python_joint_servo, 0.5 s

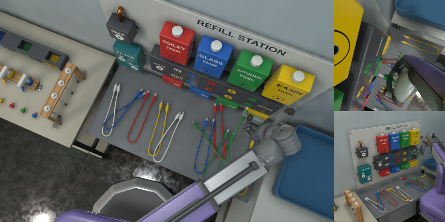R joints 44 95 147 30 -93 76, 608 -335 1038, 51 76 -40, -8 -42 -90, 0, tips 15 36 105, 19 57 103, 7 32 70, -8 29 64, -17 31 57. Torso joints 667. Base. Camera 308 -129 2017, 25 6 -97, 23 -97 -1
arm.servo_j([0.765, 1.651, 0.147, 0.530, -1.623, 1.319])
arm.gripper.move(0.000)
arm.move_thumb(0.015, 0.036, 0.105)
arm.move_index(0.019, 0.057, 0.103)
arm.move_middle(0.007, 0.032, 0.070)
arm.move_ring(-0.008, 0.029, 0.064)
arm.move_little(-0.017, 0.031, 0.057)
torso.move(0.667)
base.move(0.000, 0.000, 0.000)

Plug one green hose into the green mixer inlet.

arm.servo_j([0.806, 1.608, 0.187, 0.756, -1.727, 1.367])
arm.gripper.move(0.001)
arm.move_thumb(0.022, 0.062, 0.083)
arm.move_index(0.025, 0.034, 0.083)
arm.move_middle(0.007, 0.033, 0.070)
arm.move_ring(-0.008, 0.029, 0.063)
